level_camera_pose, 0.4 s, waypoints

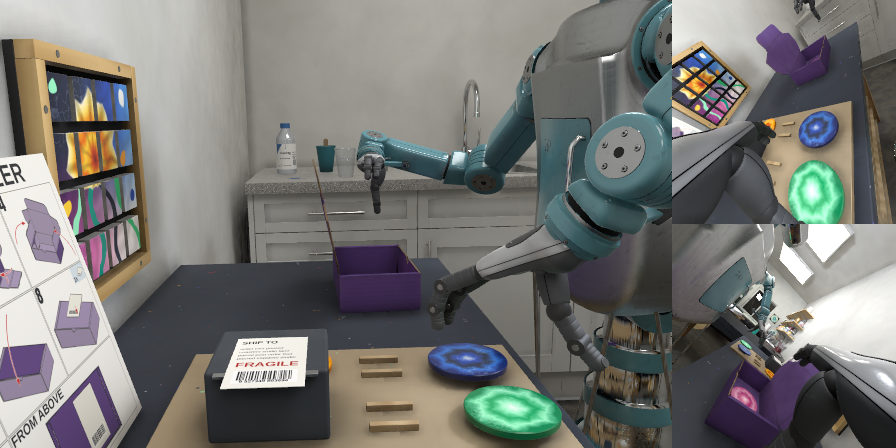R 81 172 1196, -5 83 -56, -10 -56 -82, 96, tips 16 -36 107, 21 129 107, 4 130 108. L 172 231 532, -2 100 2, 75 3 -66, 96, tips 15 33 110, 21 -126 110, 4 -127 111. Base. Camera 322, 0 18 98, 100 2 0
R520543549495583444490444418096t500500500i500500500m500500500 L543558383498600502575503434096t500500500i500500500m500500500 B500500500

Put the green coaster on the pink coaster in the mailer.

Rm500500499 L543569383t500488508i500512510m500513510 B500499500
